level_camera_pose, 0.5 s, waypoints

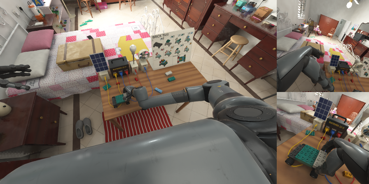R -90 648 340, -29 95 -10, -31 0 95, 57, tips 17 10 124, 27 84 125, 6 84 124, -14 42 57. L -473 313 252, 70 59 40, 51 -1 -86, 96, tips 17 13 122, 29 -106 123, 6 -107 125, -18 -107 121. Camera 708, 0 86 50, 100 0 0
R477662335471595490469500595057t500500500i500500500m500500500r500500500 L382578313570559540551499414096t500500500i500500500m500500500r500500500

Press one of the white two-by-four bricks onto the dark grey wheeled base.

R477662335471595490467500594042t504545487i498476496m500477494r500499500
